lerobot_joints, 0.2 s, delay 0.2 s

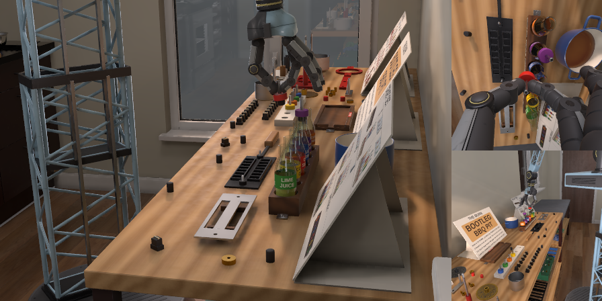R joints -12 51 6 105 -4 19 -25, 697 209 227, 7 9 -99, 72 68 11, 1, tips 0 -14 176, 30 94 176, 0 10 177, -30 94 176. Torso joints 863. Base. Camera 1930 -724 546, -81 51 -30, 54 84 -3
{"j1.pos": -11.7, "j2.pos": 51.1, "j3.pos": 6.4, "j4.pos": 104.6, "j5.pos": -3.6, "j6.pos": 19.4, "j7.pos": -24.7, "grip.pos": 1, "thumb_x.pos": 0.0, "thumb_y.pos": -13.8, "thumb_z.pos": 175.5, "index_x.pos": 30.3, "index_y.pos": 94.1, "index_z.pos": 175.9, "middle_x.pos": 0.0, "middle_y.pos": 10.3, "middle_z.pos": 176.6, "ring_x.pos": -30.3, "ring_y.pos": 94.0, "ring_z.pos": 176.0, "t1.pos": 862.8, "forward.pos": 0.0, "left.pos": 0.0, "turn_left.pos": 0.0}

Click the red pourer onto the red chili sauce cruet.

{"j1.pos": -7.1, "j2.pos": 56.5, "j3.pos": 7.6, "j4.pos": 91.6, "j5.pos": -4.7, "j6.pos": 26.7, "j7.pos": -28.4, "grip.pos": 0, "thumb_x.pos": 0.0, "thumb_y.pos": 17.2, "thumb_z.pos": 157.6, "index_x.pos": 30.3, "index_y.pos": 94.2, "index_z.pos": 175.8, "middle_x.pos": 0.0, "middle_y.pos": -32.2, "middle_z.pos": 149.1, "ring_x.pos": -30.3, "ring_y.pos": 94.1, "ring_z.pos": 175.9, "t1.pos": 862.8, "forward.pos": 0.0, "left.pos": 0.0, "turn_left.pos": 0.0}
